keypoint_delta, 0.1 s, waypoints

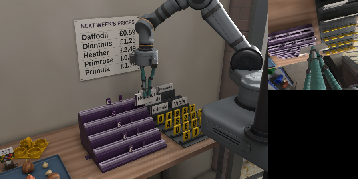R 45 409 1021, 0 100 0, 48 0 88, 11. Base. Camera 623, -1 36 93, 100 2 0

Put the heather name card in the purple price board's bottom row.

R470510450505500510495500490 B500500500
